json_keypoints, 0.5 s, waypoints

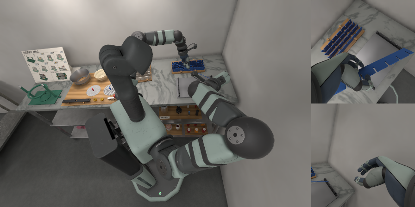R 486 -23 337, 47 48 -74, 88 -27 38, 14, tips 13 26 104, 20 52 105, 5 53 105, -9 34 55. L 541 256 175, -26 -66 -70, -56 -49 67, 17, tips 14 -18 91, 14 -58 92, 5 -38 54, -8 -36 48. Base. Camera 20 -328 862, 21 55 -81, 85 -51 -13
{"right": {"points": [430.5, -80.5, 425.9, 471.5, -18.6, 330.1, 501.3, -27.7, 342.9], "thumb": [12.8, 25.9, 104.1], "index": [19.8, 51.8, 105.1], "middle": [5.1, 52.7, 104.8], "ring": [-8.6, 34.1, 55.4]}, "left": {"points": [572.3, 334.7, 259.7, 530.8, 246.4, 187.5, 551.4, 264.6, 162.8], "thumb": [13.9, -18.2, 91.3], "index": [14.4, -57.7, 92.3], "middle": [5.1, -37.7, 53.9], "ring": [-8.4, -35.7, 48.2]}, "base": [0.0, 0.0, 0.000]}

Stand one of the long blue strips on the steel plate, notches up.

{"right": {"points": [457.3, 31.1, 385.7, 486.8, 85.3, 281.4, 516.6, 89.7, 297.8], "thumb": [12.2, 25.8, 104.4], "index": [20.3, 52.6, 105.1], "middle": [5.1, 53.0, 104.8], "ring": [-8.6, 33.8, 55.6]}, "left": {"points": [555.5, 330.1, 230.0, 510.0, 228.6, 183.6, 520.6, 234.5, 165.5], "thumb": [14.5, -21.3, 89.7], "index": [15.2, -52.5, 90.5], "middle": [5.2, -37.2, 54.2], "ring": [-8.4, -35.8, 48.1]}}
